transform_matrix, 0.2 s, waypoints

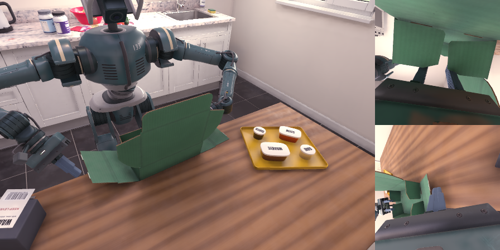R 465 -286 934, 47 50 -72, 4 -83 -55, 0. L 427 110 929, 3 -98 -20, 100 2 3, 42. Base. Camera 1015 -241 1473, -67 42 -61, 51 86 3
right matrix: 0.879 0.042 0.474 0.465 -0.231 -0.833 0.502 -0.286 0.416 -0.551 -0.723 0.934; gripper: 0.000
left matrix: 0.030 0.999 0.027 0.427 0.201 0.020 -0.979 0.110 -0.979 0.034 -0.200 0.929; gripper: 0.042
base: 0.000 0.000 0.000

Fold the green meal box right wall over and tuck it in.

right matrix: 0.872 0.041 0.488 0.465 -0.251 -0.819 0.516 -0.273 0.421 -0.572 -0.704 0.910
left matrix: 0.023 0.999 0.030 0.429 0.205 0.024 -0.978 0.111 -0.978 0.029 -0.204 0.925; gripper: 0.043
